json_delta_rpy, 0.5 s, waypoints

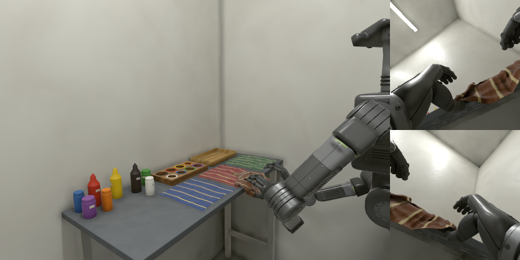R 484 -85 12, 96 26 -4, 4 1 100, 63, tips 15 8 124, 21 87 126, 4 84 125, -12 84 121, -27 85 109. L 461 99 12, 100 -1 -4, -4 0 -100, 62, tips 15 -7 125, 21 -85 125, 4 -84 126, -12 -85 122, -28 -86 109. Base. Camera -100 1028 448, 70 -70 -16, -71 -70 -3

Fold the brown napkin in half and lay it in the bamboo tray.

{"right": {"position": {"x": -6.5, "y": -0.1, "z": 2.5}, "rotation": {"roll": 0.0, "pitch": -0.1, "yaw": 0.0}, "grip": 0.47, "thumb": {"thumb_x": 0.0, "thumb_y": 9.0, "thumb_z": -0.5}, "index": {"index_x": 0.0, "index_y": -6.9, "index_z": -0.5}, "middle": {"middle_x": 0.0, "middle_y": -5.0, "middle_z": -0.5}, "ring": {"ring_x": 0.0, "ring_y": -4.8, "ring_z": 0.0}, "little": {"little_x": -0.1, "little_y": -4.9, "little_z": -0.1}}, "left": {"position": {"x": -6.9, "y": -1.6, "z": 1.8}, "grip": 0.58, "thumb": {"thumb_x": 0.0, "thumb_y": -4.2, "thumb_z": 0.0}, "index": {"index_x": 0.0, "index_y": 3.2, "index_z": 0.0}, "middle": {"middle_x": 0.0, "middle_y": 2.6, "middle_z": 0.0}, "ring": {"ring_x": 0.0, "ring_y": 2.8, "ring_z": 0.0}, "little": {"little_x": 0.0, "little_y": 2.9, "little_z": -0.2}}, "base": {"forward": 0.1, "left": 0.0, "turn_left": 0.0}}
